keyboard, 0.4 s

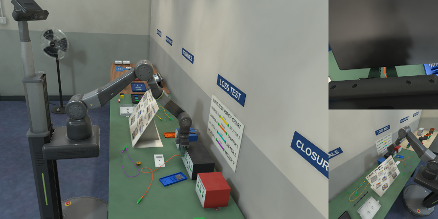R 160 861 1368, 1 100 0, 18 0 -98, 10. Base. Camera 923, 2 39 92, 100 -6 0

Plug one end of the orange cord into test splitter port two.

> z13
